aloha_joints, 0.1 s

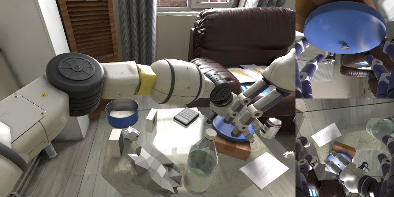R joints 125 51 -93 111 111 -100 -34, 631 -342 736, 0 0 -100, -8 100 0, 202, tips 29 -117 235, 29 116 235, -29 116 235, -29 -116 235. L joints 109 -13 -112 58 -75 34 100, 877 -386 537, 33 -57 -75, 87 50 0, 195, tips 29 111 235, 29 -110 235, -29 -79 241, -29 78 241. Torso joints 213. Camera 231 8 1083, 82 8 -56, 9 -100 0
[1.905, -0.219, -1.953, 1.010, -1.313, 0.600, 1.741, 0.97, 0.029, 0.111, 0.235, 0.029, -0.110, 0.235, -0.029, -0.079, 0.241, -0.029, 0.078, 0.241, 2.185, 0.891, -1.624, 1.930, 1.942, -1.747, -0.587, 1.00, 0.029, -0.117, 0.235, 0.029, 0.116, 0.235, -0.029, 0.116, 0.235, -0.029, -0.116, 0.235, 0.213]

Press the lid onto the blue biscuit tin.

[1.926, -0.214, -1.930, 1.009, -1.295, 0.628, 1.728, 0.89, 0.029, 0.090, 0.239, 0.029, -0.079, 0.240, -0.029, -0.079, 0.241, -0.029, 0.078, 0.241, 2.184, 0.891, -1.624, 1.930, 1.942, -1.746, -0.587, 1.00, 0.029, -0.117, 0.235, 0.029, 0.116, 0.235, -0.029, 0.116, 0.235, -0.029, -0.116, 0.235, 0.213]
